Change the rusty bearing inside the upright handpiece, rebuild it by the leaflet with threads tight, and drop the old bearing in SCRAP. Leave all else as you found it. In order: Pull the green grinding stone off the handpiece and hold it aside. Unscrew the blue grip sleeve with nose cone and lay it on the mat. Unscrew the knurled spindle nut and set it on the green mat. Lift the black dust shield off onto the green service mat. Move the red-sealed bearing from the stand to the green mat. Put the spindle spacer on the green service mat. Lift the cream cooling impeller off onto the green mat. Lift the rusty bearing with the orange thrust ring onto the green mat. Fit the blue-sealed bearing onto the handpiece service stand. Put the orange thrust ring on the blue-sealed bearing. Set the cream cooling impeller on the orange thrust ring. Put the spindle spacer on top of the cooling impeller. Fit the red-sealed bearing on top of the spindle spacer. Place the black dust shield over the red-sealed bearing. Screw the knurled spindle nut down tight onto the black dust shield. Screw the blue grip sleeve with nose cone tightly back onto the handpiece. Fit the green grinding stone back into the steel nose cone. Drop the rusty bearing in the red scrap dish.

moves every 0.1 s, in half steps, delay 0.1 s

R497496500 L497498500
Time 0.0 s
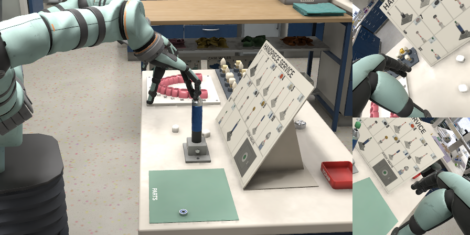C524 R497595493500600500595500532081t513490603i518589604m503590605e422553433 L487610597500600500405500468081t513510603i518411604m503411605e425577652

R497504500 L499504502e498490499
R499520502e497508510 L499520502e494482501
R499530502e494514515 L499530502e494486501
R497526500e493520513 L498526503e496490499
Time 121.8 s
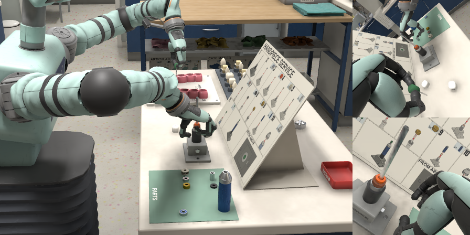C524 R514640541500598521600498505020t514516590i514561591m506537562e467577462 L500615604500600500460500592004t515473590i516452592m505462554e453593683

R497494559t500502500
R495498548
R496498529
R497498510
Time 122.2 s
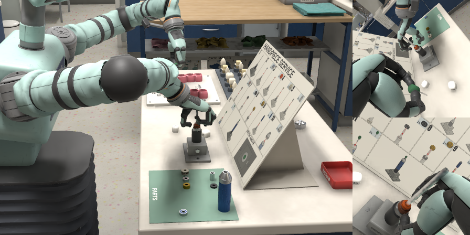C524 R514640552501598521600498505019t514517590i514561591m506537562e474576471 L500615604500600500460500592004t515473590i516452592m505462554e453593682

hold
hold
hold
hold
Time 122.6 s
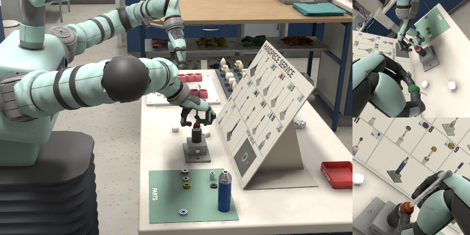C524 R514640552501598521600498505019t514517590i514561591m506537562e474576471 L500615603500600500460500592004t515473590i516452592m505462554e453593683

R497504500
R497508500498498499500t500502500i500498500
R497506500t500505500i500495500
hold
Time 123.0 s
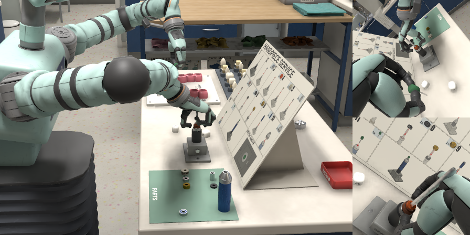C524 R514641552501598521600498506016t514519590i514559591m506537562e474577471 L500615603500600500460500592004t515473590i516452592m505462554e453593683

Rt501504500i501496500
Ri501495500
hold
Rt500497500i500496501
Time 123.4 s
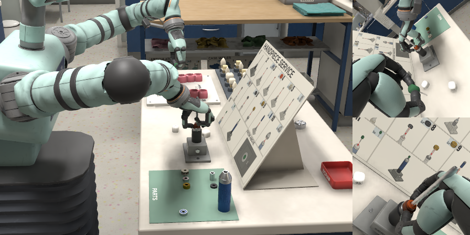C524 R514642552501598521600498506010t514523591i515553591m506537562e474577471 L500615603500600500460500592004t515473590i516452592m505462554e453593683

Ri500496501
Rt500500499i500499500
Rt500504499i500498498m500500499
Rt500505499i500498498m500500497
Rt500505499i501496498
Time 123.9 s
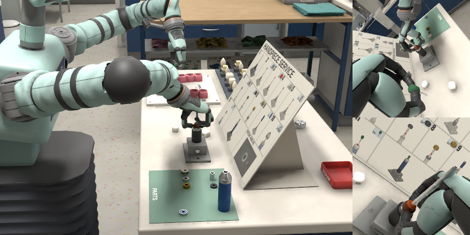C524 R514642552501598521600498506009t514522590i515552592m506537562e474577471 L500615603500600500460500592004t515473590i516452592m505462554e453593683

R499496502m500500497
R499490502m500500497
R498482503
R498474503i500496499m500500497
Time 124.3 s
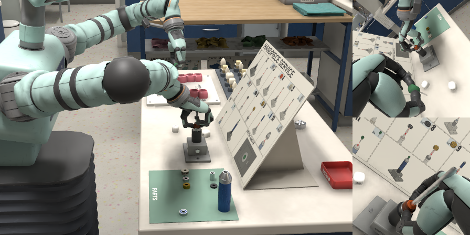C524 R514641552501598521600498506008t514524590i515551591m506537558e474577471 L500615603500600500460500592004t515473590i516452592m505462554e453593683

R496464502
R496452502
R496442502m500501498
R499438502
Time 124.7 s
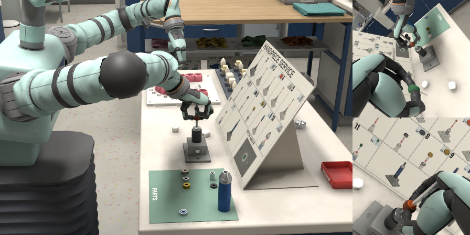C524 R514633552501598521600498506007t514524590i515552592m506537555e471572470 L500615604500600500460500592004t515473590i516452592m505462554e453593683

R499438502
R497442500
R497450500
R497470500
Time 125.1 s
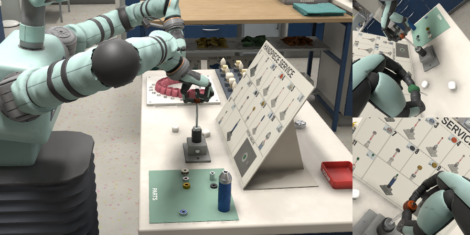C524 R514620552501598521600498506008t514525590i515552592m506538554e468567470 L500615603500600500460500592004t515473590i516452592m505462554e453593683

hold
R498496499
hold
hold
hold
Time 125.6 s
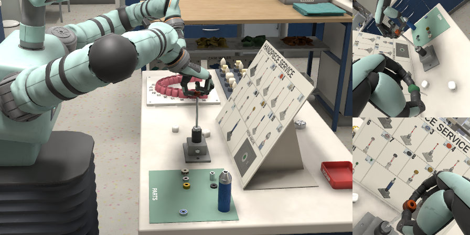C524 R514618552501598521600498506008t514525590i515552592m506538554e468566470 L500615604500600500460500592004t515473590i516452592m505462554e453593683

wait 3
R502492484
R506490467
R513500448
R516518433
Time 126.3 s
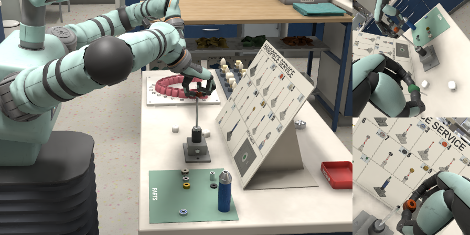C524 R515618546501598521600498506008t514525590i515552592m506538554e465567465 L500615604500600500460500592004t515473590i516452592m505462554e453593683

R515546434
R514570446501500498500
R512580452
R510582455500500497500
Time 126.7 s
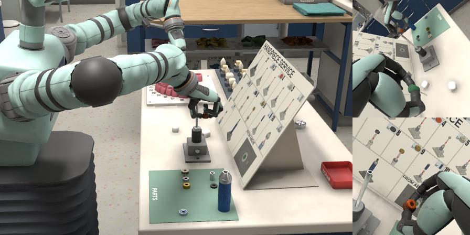C524 R519632533502598521600497506008t514525590i515552592m506538554e461576456 L500615603500600500460500592004t515473590i516452592m505462554e453593683

R510580458501502496500
R509576460e497536483
R507570470501500498500e505532493
R502564484
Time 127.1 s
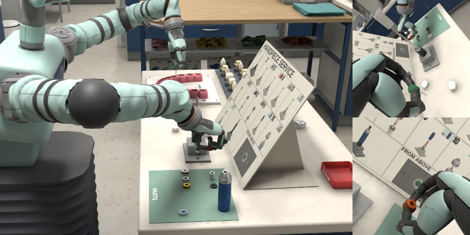C524 R522649525503598522600495506008t514525590i515552592m506538554e461584452 L500615603500600500460500592004t515473590i516452592m505462554e453594683

R499554494
R498546499
R497530500
R497518500i501497498
